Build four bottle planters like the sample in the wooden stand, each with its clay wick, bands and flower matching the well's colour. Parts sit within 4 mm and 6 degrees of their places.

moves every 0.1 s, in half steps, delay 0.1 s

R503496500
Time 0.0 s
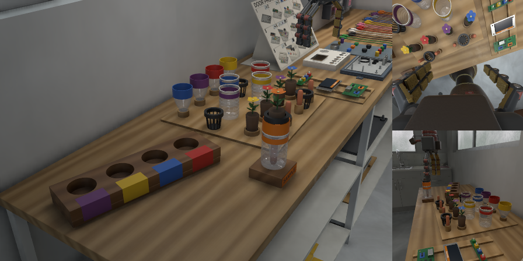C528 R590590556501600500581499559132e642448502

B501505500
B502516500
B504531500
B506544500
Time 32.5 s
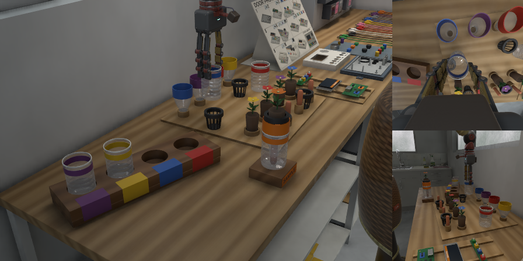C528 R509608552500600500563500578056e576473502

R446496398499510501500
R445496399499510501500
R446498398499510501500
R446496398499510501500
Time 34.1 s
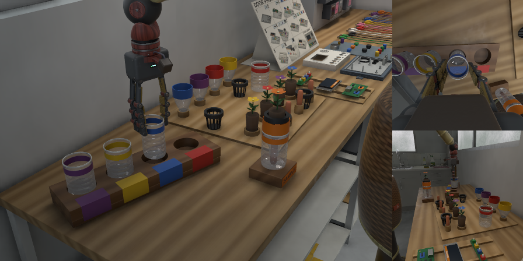C528 R471616484500600500579500561056e554482469

hold
R501502499
R501508499
R501512499
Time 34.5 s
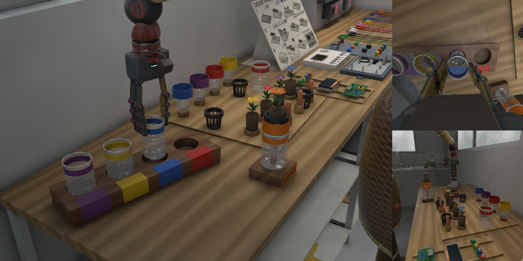C528 R471617484500600500579500561056e554482469

R501510499
R503514500
R503518500
R504522499
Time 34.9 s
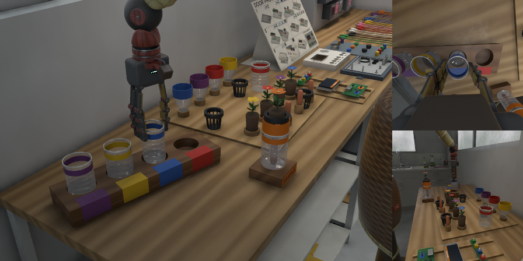C528 R471621484500600500579500561056e552484469

R503520500500500500520
R503510500
hold
hold
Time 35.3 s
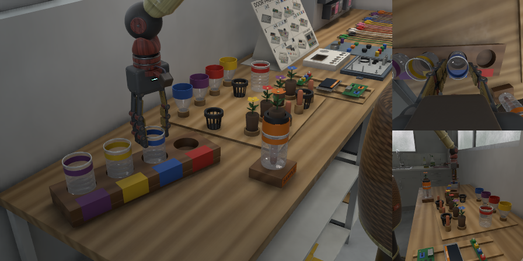C528 R471624484500600500579500561058e551486470

hold
hold
hold
hold
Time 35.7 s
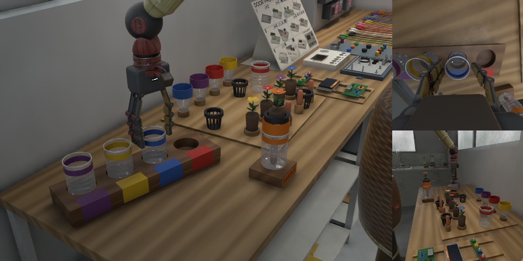C528 R471624484500600500579500561076e551486470

R503494500
R503480500
R503462500
R505452503
R512454511500500500506
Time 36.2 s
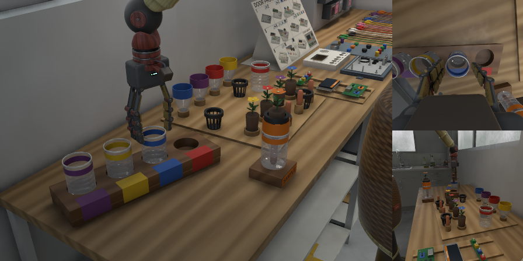C528 R471618485500600500579500561076e553483469

R526462533500498500500
R542470559500494500500
R556482581500494500500
R561488590500494500500
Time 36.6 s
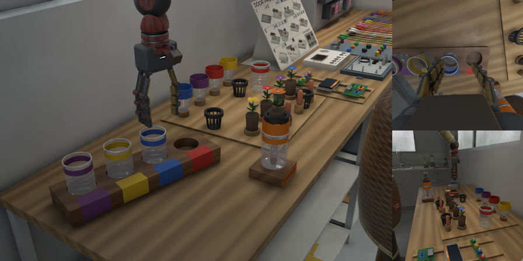C528 R479613496499600500577500563081e559477475

R564492593500494500500
R564496593501492499500
R564496593501492499500
R564496593501492499500
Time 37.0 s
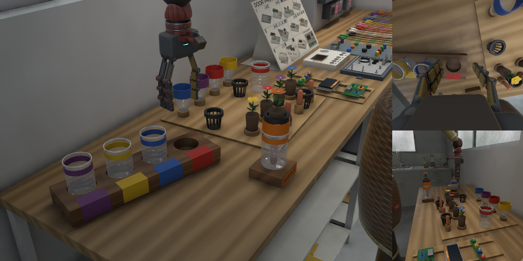C528 R492612515499600499574501567082e566474484

R565496595501494499500
R567498593501494499500
R564498593501494499500
R564498593501492499500
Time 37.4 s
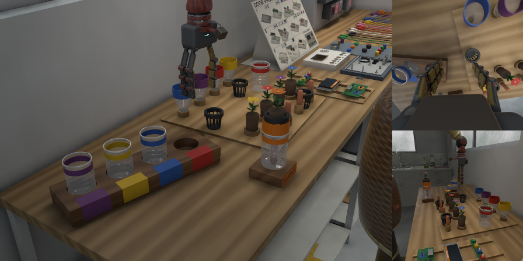C528 R503612532500600499571501570082e571473492

R564498593503492500500
R564498593503492500500
R564496593501494499500
R564496593500494500500
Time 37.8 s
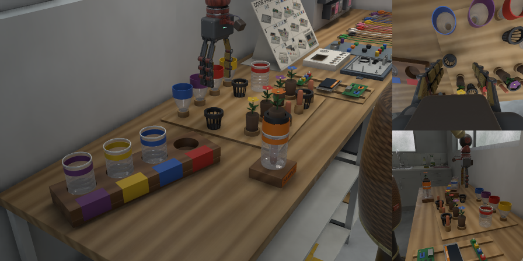C528 R516613552500600500567500575082e577473501

R564496593500492500500
R567498593501492499500
R564498593503494500500
R562496594503494500500
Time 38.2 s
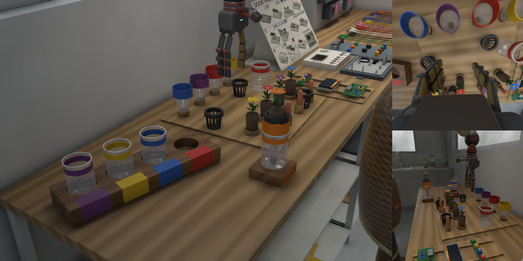C528 R529613572500600499563501578082e583475511

R564496593501494499500
R564498593501492499500
R564500593503492500500
R565500592503494500500
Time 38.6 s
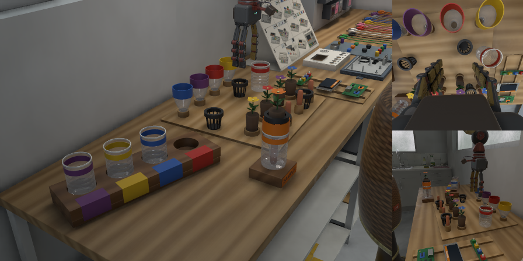C528 R542613591500600499558501581082e589479522

R561500587501494499500
R555504580501494499500
R542510559
R528512537503498500500
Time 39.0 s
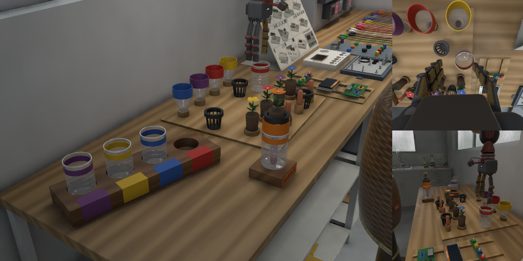C528 R555615611500600499555501584082e596486533

R512508513
hold
R500496497
R500496497500500500500
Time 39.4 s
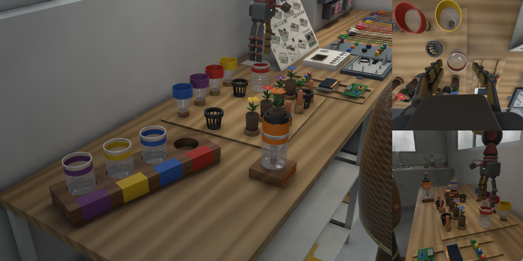C528 R557616613500600500554500584082e596487535

hold
R501500499
R503510497
R502522496
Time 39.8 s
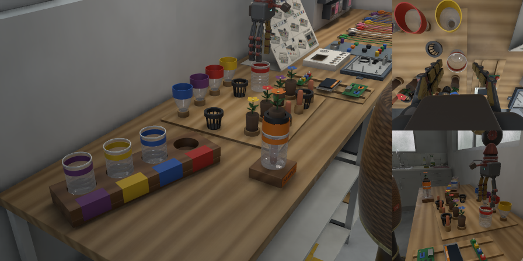C528 R556616613500600500554500584082e596487535

R502534496
R500540497
R501536499
R501526499
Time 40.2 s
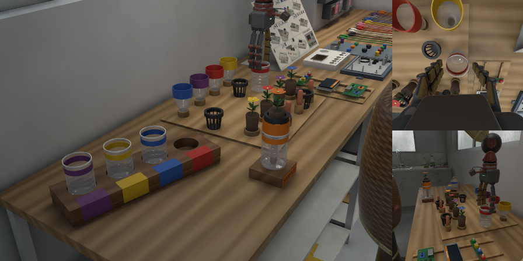C528 R557625612500600500554500584082e595492537

R501512499
hold
hold
R501494499500500500472
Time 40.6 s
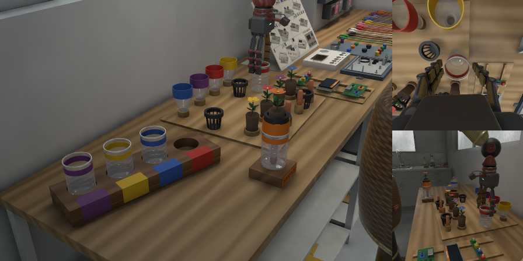C528 R557627612500600500554500584082e595493538

R501496499
hold
hold
Re494504508
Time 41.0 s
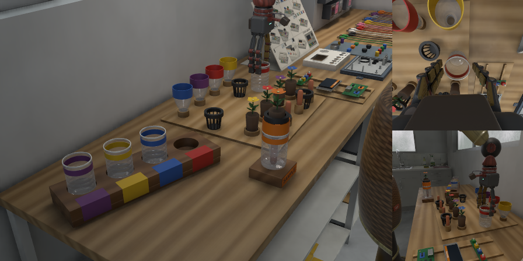C528 R557627613500600500554500584082e595494538

hold
hold
hold
hold
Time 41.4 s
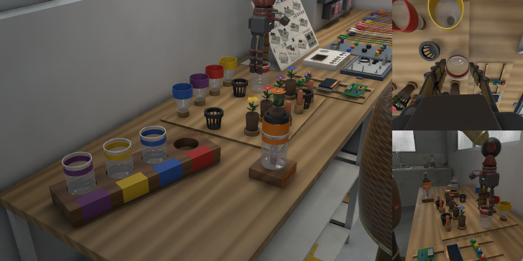C528 R556627613500600500554500584059e595493538

hold
R502496496
R500480497
R500458497
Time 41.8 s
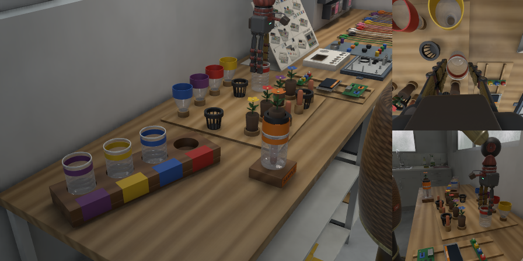C528 R557627612500600500554500584056e595493538

R496426490
R490404477
R477400456500504500500
R464414436500506500500
